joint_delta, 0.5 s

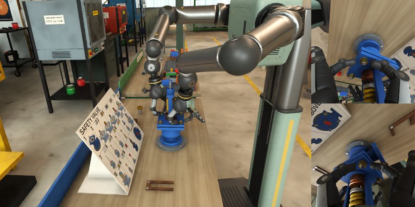R joints 95 8 -118 86 -57 16 -60, 492 18 918, -15 12 -98, -64 -77 0, 30, tips 0 -25 129, 23 102 129, 0 23 131, -23 101 130. L joints 82 47 -104 122 -60 -14 -7, 416 125 917, 5 -26 -96, 97 22 -1, 30, tips 0 25 129, 23 -99 132, 0 -23 131, -23 -98 133. Torso joints 821. Base. Camera 586 1059 1434, -6 -91 -40, -100 8 -4

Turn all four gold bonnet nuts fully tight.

R540419422445512593196499t500501500i500500500m500500500r500502497 L488478502546466376870499t500499500i500496496m500500500r500496497 B500500500
